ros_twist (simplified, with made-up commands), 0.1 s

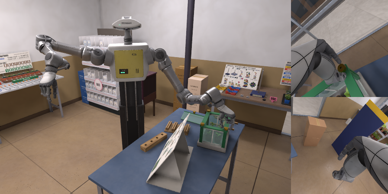R 522 -454 439, 0 0 -100, 98 -21 0, 21, tips 14 24 134, 17 77 136, 7 47 80, -11 43 71. L 554 605 189, 0 0 -100, -60 -80 0, 17, tips 15 -28 134, 17 -75 136, 7 -48 79, -11 -43 71. Base. Camera 1614 -1 851, -93 7 -37, 9 100 -2

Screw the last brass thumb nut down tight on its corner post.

right_twist: {linear: {x: -0.003, y: 0.003, z: 0.002}, angular: {x: 0.00, y: 0.00, z: 0.00}}
right_gripper: {position: 0.021}
right_thumb: {thumb_x: 0.000, thumb_y: 0.000, thumb_z: 0.000}
right_index: {index_x: 0.000, index_y: 0.000, index_z: 0.000}
right_middle: {middle_x: 0.000, middle_y: 0.000, middle_z: 0.000}
right_ring: {ring_x: 0.000, ring_y: 0.000, ring_z: 0.000}
left_twist: {linear: {x: -0.002, y: 0.003, z: -0.002}, angular: {x: 0.00, y: 0.00, z: 0.00}}
left_gripper: {position: 0.017}
left_thumb: {thumb_x: 0.000, thumb_y: 0.000, thumb_z: 0.000}
left_index: {index_x: 0.000, index_y: 0.000, index_z: 0.000}
left_middle: {middle_x: 0.000, middle_y: 0.000, middle_z: 0.000}
left_ring: {ring_x: 0.000, ring_y: 0.000, ring_z: 0.000}
cmd_vel: {linear: {x: 0.000, y: 0.000}, angular: {z: 0.00}}
